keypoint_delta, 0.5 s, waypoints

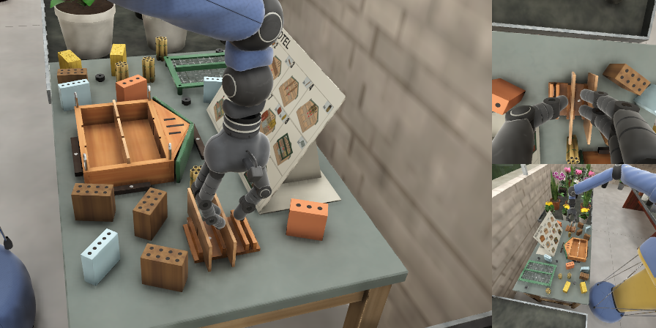R 15 650 725, -6 100 -1, -95 -6 -31, 20, tips 0 -22 176, 15 20 178, -15 20 178. Base. Camera 754, 4 60 80, 100 -7 0

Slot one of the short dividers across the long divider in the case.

R499523504493499493513501499t500505500i500493500m500495500 B500500500
